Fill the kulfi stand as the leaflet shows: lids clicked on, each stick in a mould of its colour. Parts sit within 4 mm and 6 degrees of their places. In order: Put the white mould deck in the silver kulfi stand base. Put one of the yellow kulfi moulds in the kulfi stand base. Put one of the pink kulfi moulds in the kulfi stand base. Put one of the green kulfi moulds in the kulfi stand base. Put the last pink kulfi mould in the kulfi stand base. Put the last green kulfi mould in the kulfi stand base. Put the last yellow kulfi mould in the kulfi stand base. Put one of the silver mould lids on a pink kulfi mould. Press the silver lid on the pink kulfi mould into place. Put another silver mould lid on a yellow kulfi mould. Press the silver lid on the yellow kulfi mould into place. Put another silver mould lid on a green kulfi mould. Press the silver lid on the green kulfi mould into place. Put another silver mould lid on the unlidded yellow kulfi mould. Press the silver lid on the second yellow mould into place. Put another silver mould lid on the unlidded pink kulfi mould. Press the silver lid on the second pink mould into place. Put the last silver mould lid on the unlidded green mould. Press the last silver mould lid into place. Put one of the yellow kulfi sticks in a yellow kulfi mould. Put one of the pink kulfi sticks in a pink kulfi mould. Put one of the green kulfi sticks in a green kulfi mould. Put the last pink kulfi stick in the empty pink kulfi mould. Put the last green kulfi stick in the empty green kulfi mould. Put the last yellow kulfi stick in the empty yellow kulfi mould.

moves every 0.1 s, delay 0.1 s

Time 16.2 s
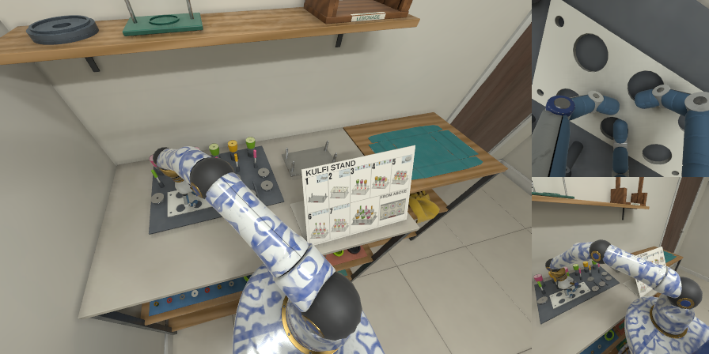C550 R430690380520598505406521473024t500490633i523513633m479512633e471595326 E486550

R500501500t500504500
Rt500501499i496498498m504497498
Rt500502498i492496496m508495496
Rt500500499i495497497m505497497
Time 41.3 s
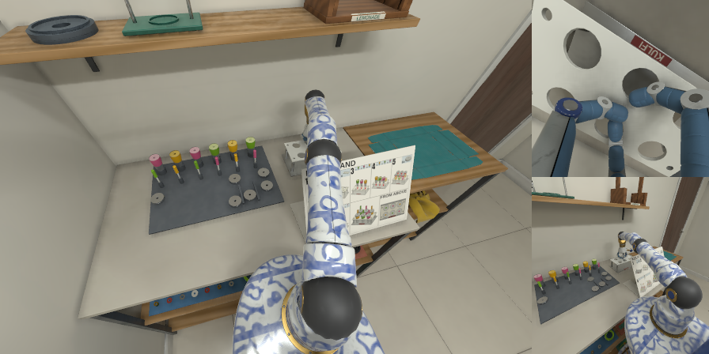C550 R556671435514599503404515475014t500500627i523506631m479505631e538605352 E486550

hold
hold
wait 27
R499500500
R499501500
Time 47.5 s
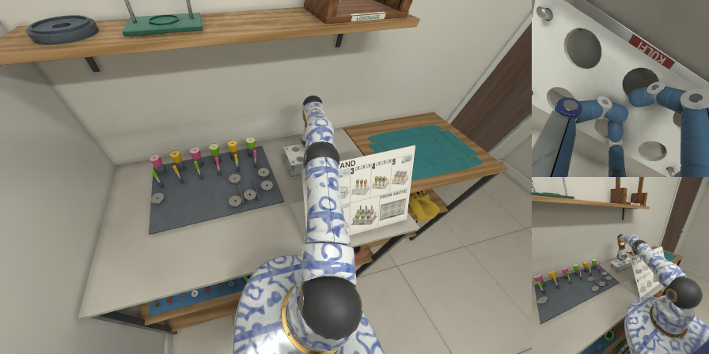C550 R555678435515599503405515475014t500500627i523506631m479505631e538607353 E486550

Rt500481506i498502499m501503499
Rt500473506i504506501m495507501
Rt500476504i505507501m493508501
R500500499t500481503i504509501m493508502
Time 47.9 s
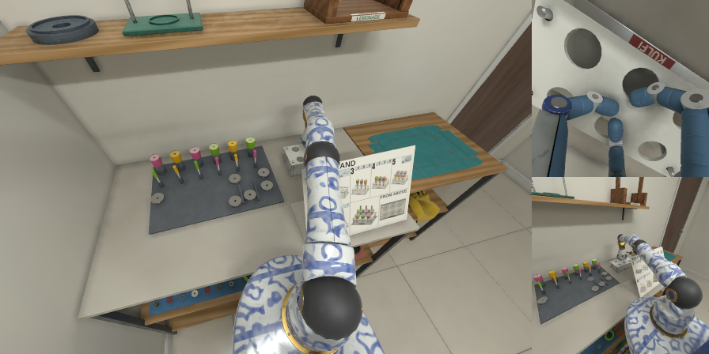C550 R555678435515599503404515475025t500485631i523508631m479506631e538607353 E486550

Rt500487502i501505501m496508502
Ri498502500m500506501
Rt500504499i493497498m507500498
Rt500512496i488494494m513495494
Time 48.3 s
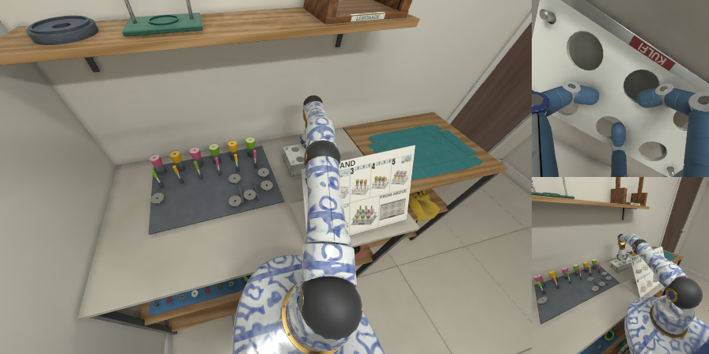C550 R555677435515599503404515475047t500464634i526514632m473513632e538607353 E486550

Rt500514495i487493493m514493493
R500496500t500501500i504503502m496503503
R500491500i505505502m495506503
R500480500i505506502m495507503
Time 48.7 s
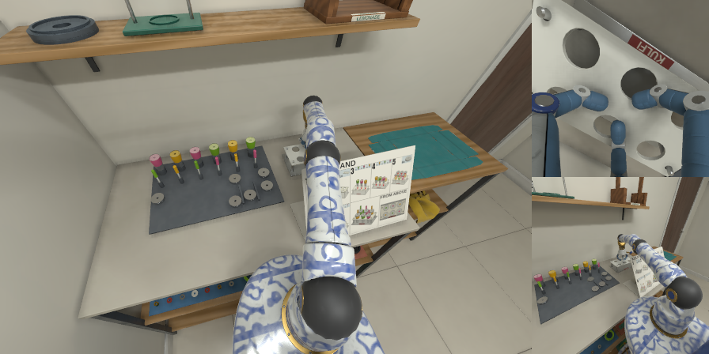C550 R555677435515599503404515475032t500476630i522510631m478510631e538607353 E486550

R499470500i503503501m497503501
R492473499t500499500i500501500m499500500
R484484498i499499500m501499500
R486492498
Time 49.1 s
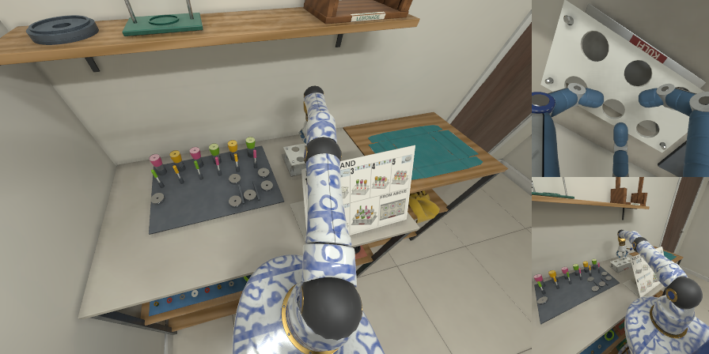C550 R554667435515599503405515475044t500471633i526516633m474516633e537602352 E486550

R494497499
hold
hold
hold
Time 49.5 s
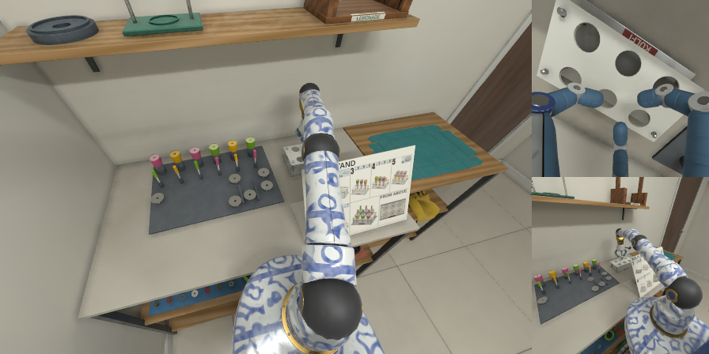C550 R550665434515599503405515475043t500471633i525515633m475515633e535600352 E486550

hold
Rt500499501i502501501m498501501
Rt500490509i510506509m490506509
Rt500470515i526515515m474515515
Rt500458513i534520513m466520513
Rt500461505i531518506m469518505
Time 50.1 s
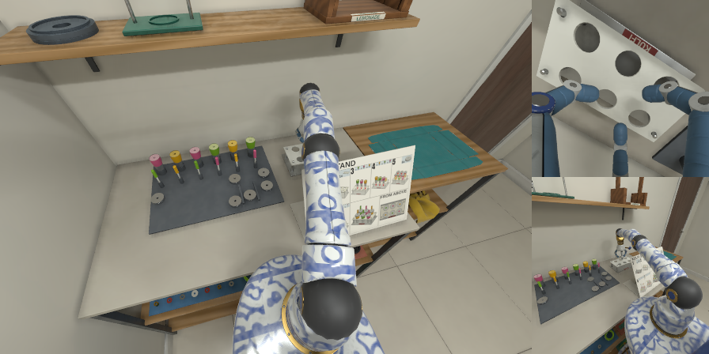C550 R550665434515599503405515475066t500459642i536521642m464521642e536600352 E486550

Rt500476499
Rt500488498i512507498m488507498
hold
hold
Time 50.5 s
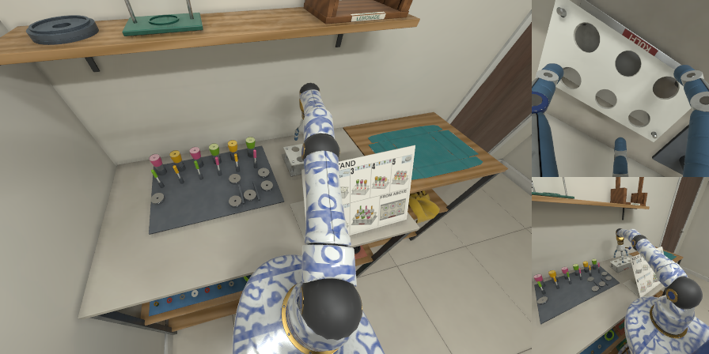C550 R550665434515599503405515475140t500420647i567539648m433539648e536600352 E486550

R487496500502500500500t500509500i496498500m505497500
R472493500504500501500t500513500i491494500m510494500
R459489500505499501500t500512500i491494500m509494500
R452487501506499501500t500508499i492495499m509495499
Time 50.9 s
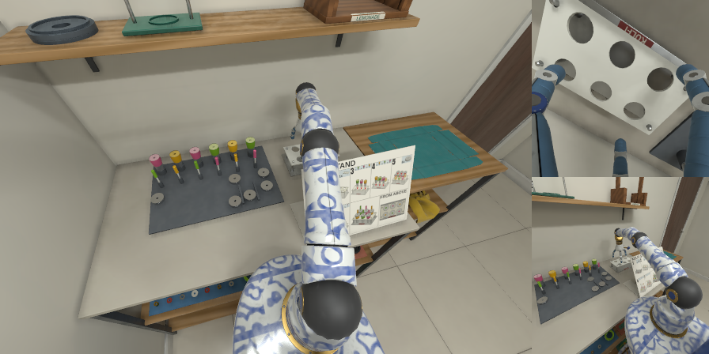C550 R544664435515599506404516475134t500426647i565538648m435538647e533594350 E486550

R448486501507499501500t500506499i492495499m509495499
R446486500507500501500t500505500i491495500m509495500
R446487501507500501500t500506500i490495500m510494500
R447487501507499501500t500507500i490494500m511494500
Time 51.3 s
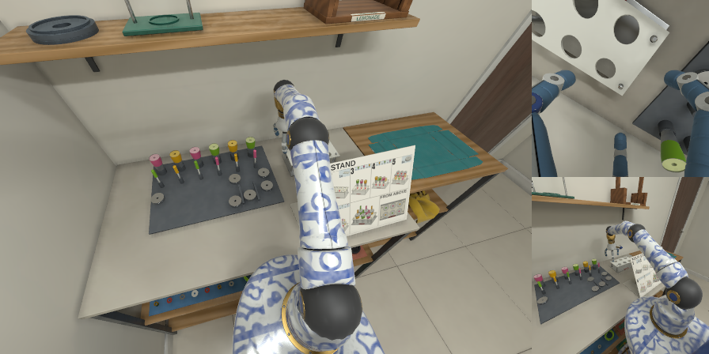C550 R522658435514598515405517476110t500435646i555531647m447531647e523583346 E486550

R447486501507499501500t500507500i490495500m510494500
R447487501506499502500t500508500i490494500m510494500
R446487501506499502500t500508500i491495500m504497500
R446487501507499501500t500508500i496497500m504498500
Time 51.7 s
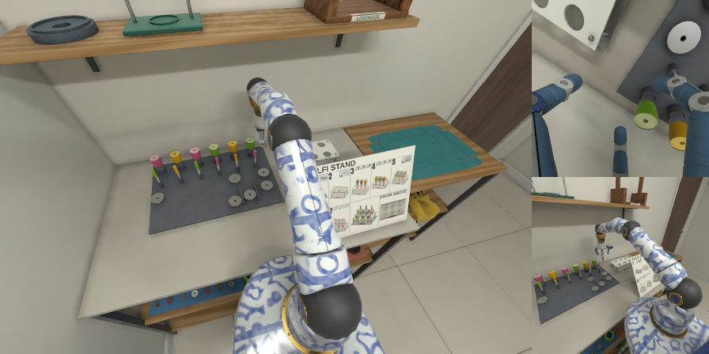C550 R499653436512596525405518476087t500444647i543525647m458524647e512580343 E486550

R445488501508499501500t500508500i497498500m503499500
R446491501507499501500t500504500
R450500501505499501500t500505500
R457510501503500501500t500502500i497498500m503498500
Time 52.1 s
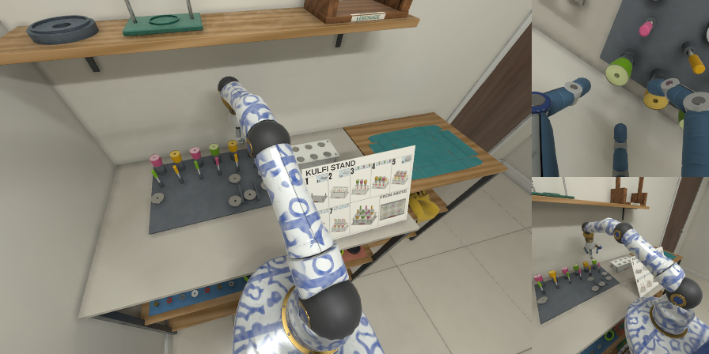C550 R476648437510593535405519477073t500453647i538522647m462522647e500583340 E486550

R472517501t500507499i490494498m510494498
R486519501t500501500i498499500m501499500
R496512501t500501500i502502500m497501500
hold
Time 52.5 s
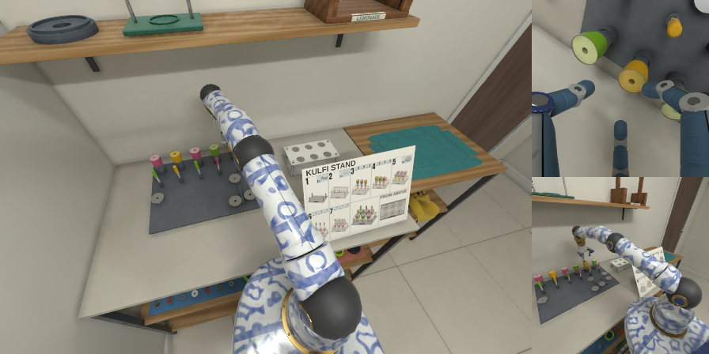C550 R462654437510592537404519478061t500458646i532518646m468519646e493594341 E486550

hold
Rm499501500
R500502500t500502500i498498500m503499500
R500514499t500505500i496497500m504498500
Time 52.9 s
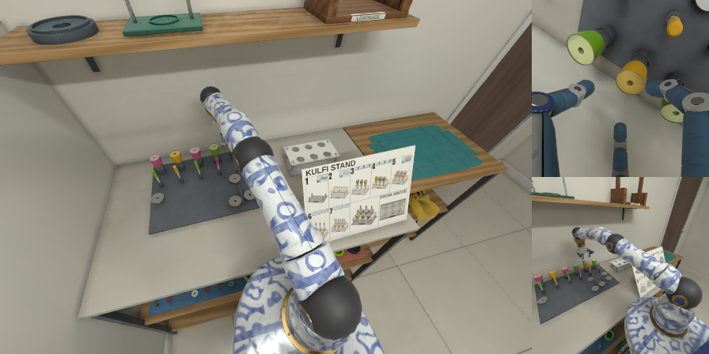C550 R462655437510592538404519478069t500457646i536521647m463521646e493594341 E486550

R500527498
R500529499t500505500i496497500m504497500
R501524500t500505500i496498500m504497500
R501514500t500505500i496498500m504498500
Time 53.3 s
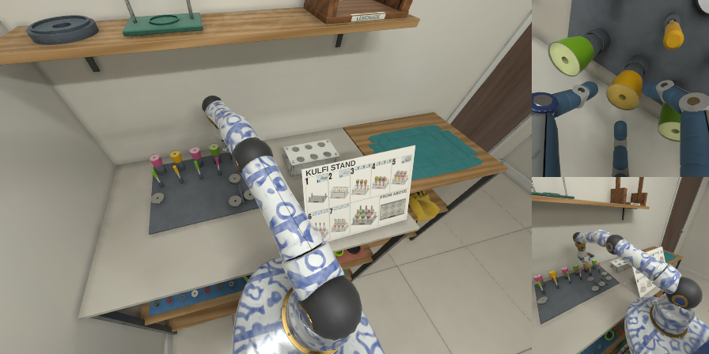C550 R462664437510592537404519478060t500462646i533519647m467519647e493596342 E486550

R500507499t500504500i496498500m504498500
Rt500504500i496498500m504498500
R500500500t500504500i496498500m504498500
Rt500504500i496498500m504498500
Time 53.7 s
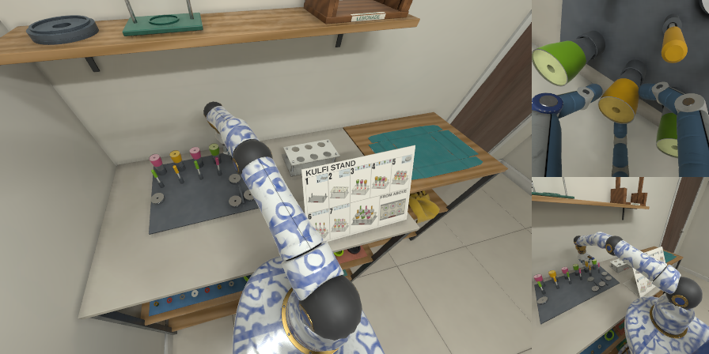C550 R462668437510592538404519478049t500468646i528516647m472516646e492597342 E486550

Rt500504500i496497500m504498500
Rt500502500i496497500m504498500
Rt500503499i496498498m504497498
R500498500t500508497i490495496m510494496
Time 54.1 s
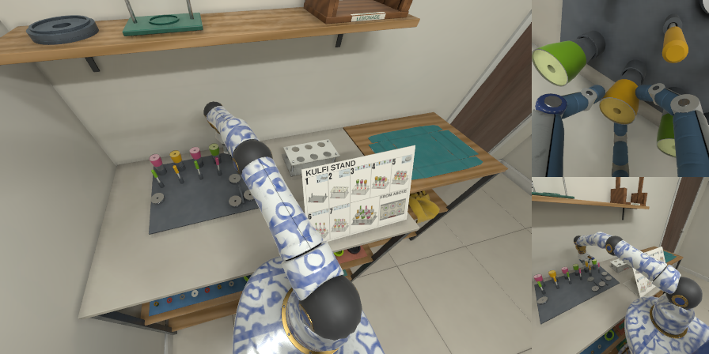C550 R462668437510592538404519478042t500471647i525514647m475515647e492597342 E486550

R500487500t500513495i484491493m516491493
R501472500t500513495i484491493m516491493
R504459500500499499500m515490493
R509452501
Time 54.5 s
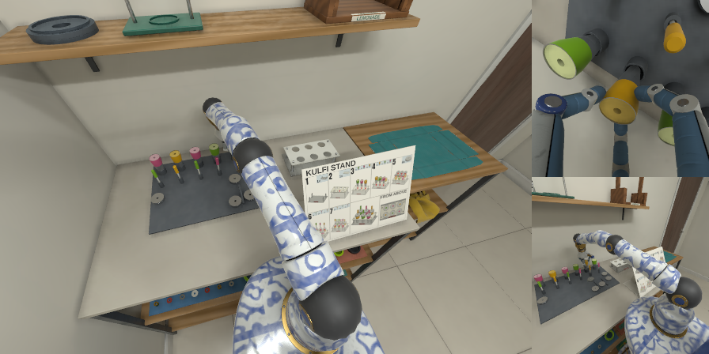C550 R462662437510592538404519478039t500472646i524513646m476515646e493595341 E486550

R520454502
R532460503
R543469503500499500500
R549479504
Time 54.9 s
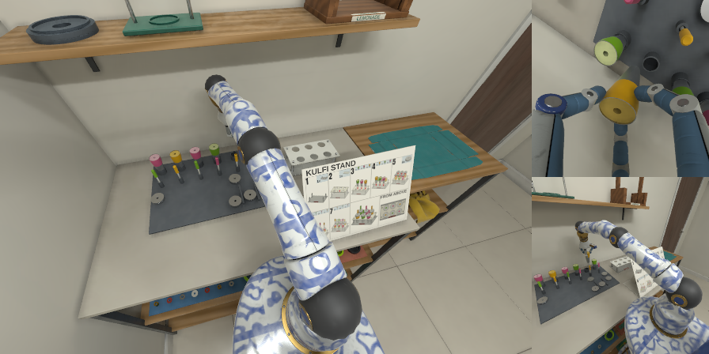C550 R471643438510592538405520477039t500472646i524513646m476514646e498585340 E486550

R553488504e525474495
R554495505500500500500e525480496
R554500505500499500500
R555504505
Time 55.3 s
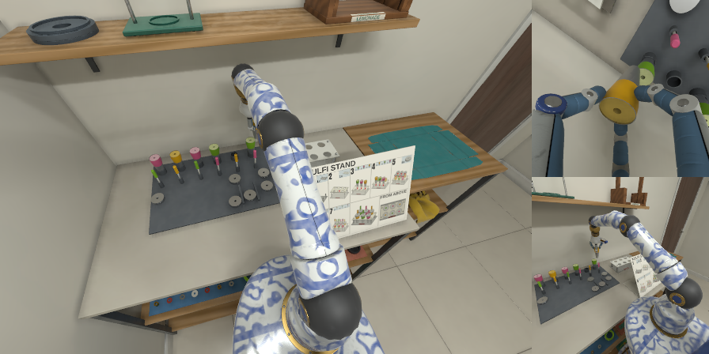C550 R493638440509592538405520476039t500472646i523513646m476514646e509573338 E486550

R554507504
R554508504
R554509504500499500500
R554509505m514489494
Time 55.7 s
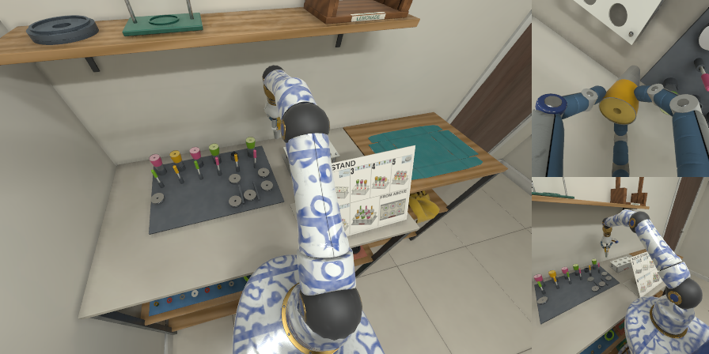C550 R516640442509592538405520475039t500472646i523513646m476514646e521570338 E486550

R553509505
R553509504
R553508505501499500500
R552508505
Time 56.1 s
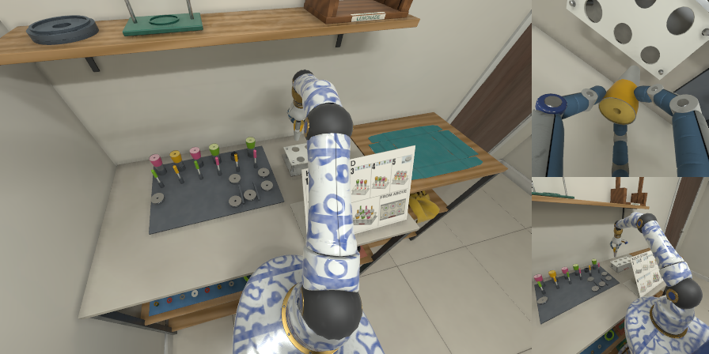C550 R540645444509592538405519474039t500472646i523513646m476514646e534572340 E486550

R550509504
R546508504500500499500
R536506503
R524504502
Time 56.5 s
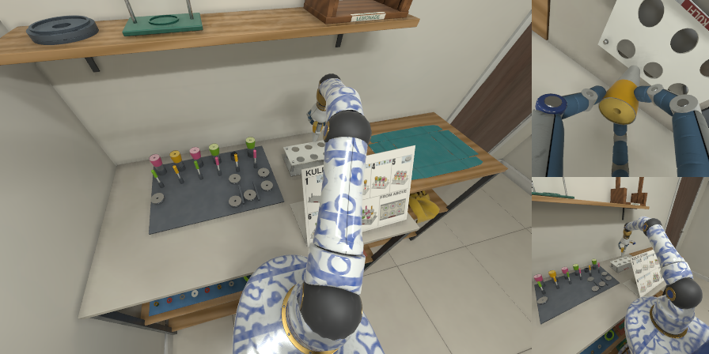C550 R561648446508592538406520473039t500472646i523513646m476514646e545578342 E486550

R513502501
hold
hold
hold
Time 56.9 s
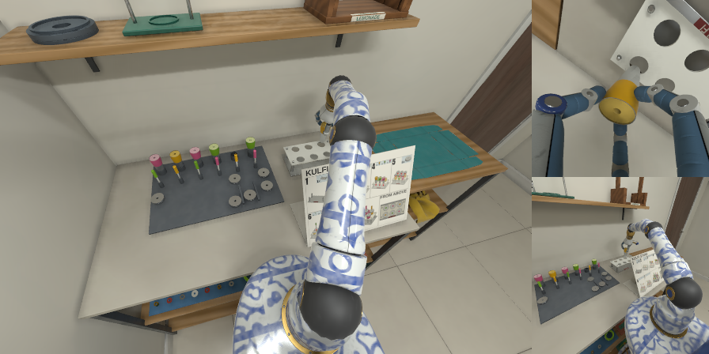C550 R568650446509592538406520473039t500472646i523513646m476514646e548581343 E486550

R500508500497500501500
R500518501494500501500
R500526501
R500528500
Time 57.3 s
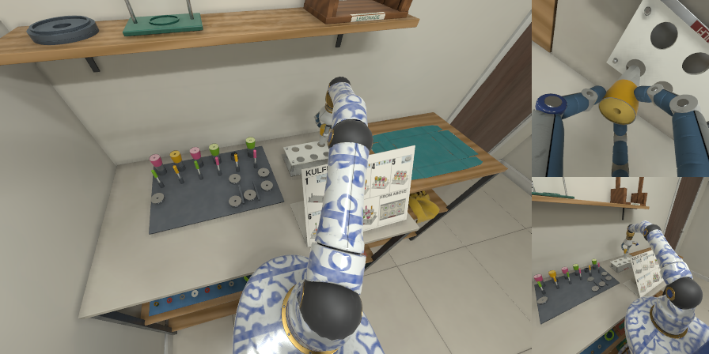C550 R568654446508594534406518472039t500472646i523513646m476514646e548586346 E486550

R500526499500500500500
R500523500
R500517500
R500511499500501500500
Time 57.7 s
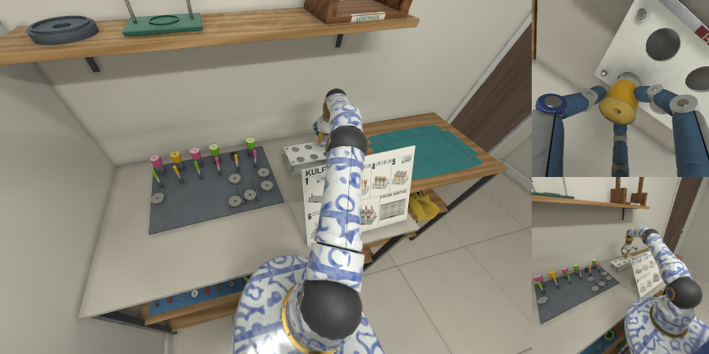C550 R568665446508594533406518472039t500472646i523513646m476514646e549591347 E486550

R500506499500507500500
R499503500500514500500
R498500501500518500500
R498500501500519500500
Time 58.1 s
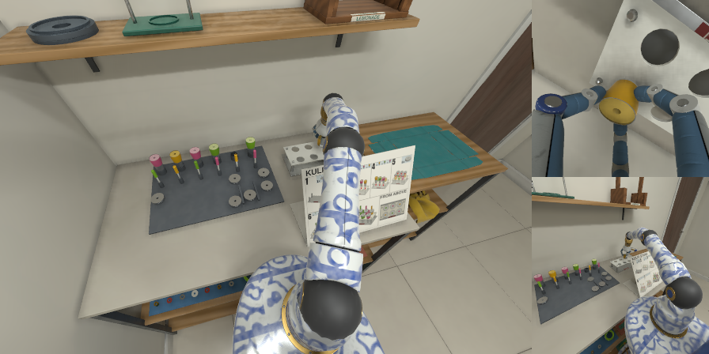C550 R568668446511594532403518482039t500472646i523513646m476514646e547592348 E486550

R499501500500519500500i485494494m513488494
R499500500500518499500
R499500500500511499500
R499500500500504500500
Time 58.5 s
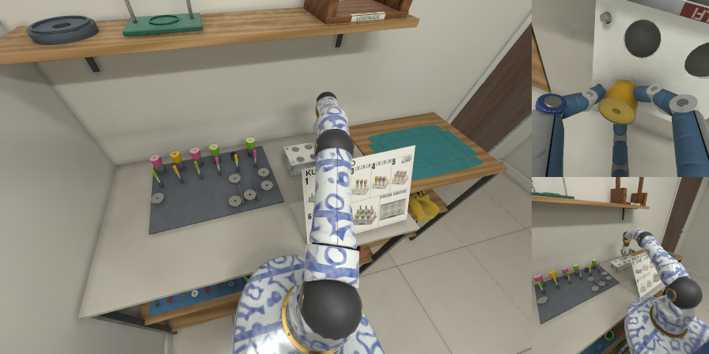C550 R568668447519594528402518509039t500472646i523512646m476514646e542596350 E486550

R500500500
hold
Rt500509497i489496496m510491495
Rt500503499i496499499m504497499
